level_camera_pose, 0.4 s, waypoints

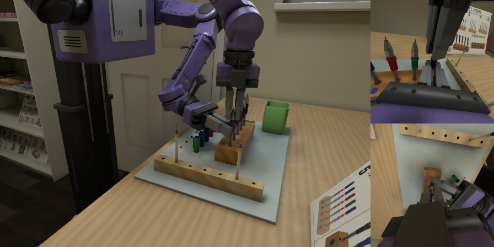R 124 195 556, 0 100 0, -99 0 12, 12. L 119 239 560, 73 20 -65, -67 0 -75, 12. Base. Camera 333, 1 37 93, 100 -2 0
R531549389500600500401500512012 L530560390573520435433500425012 B500500500

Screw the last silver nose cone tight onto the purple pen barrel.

R531548389500600500402500521027 L530560390573520435434500425027
